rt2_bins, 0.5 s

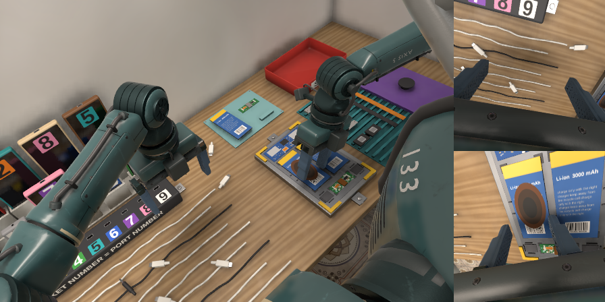R 355 -104 41, 0 29 -96, 0 -96 -29, 53. L 459 144 128, 0 0 -100, 0 -100 0, 110. Base. Camera 64 247 655, 57 -32 -76, -63 -76 -16

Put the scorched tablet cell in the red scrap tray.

0 128 128 122 128 128 128 132 128 128 128 128 128 128 0 128 128 128
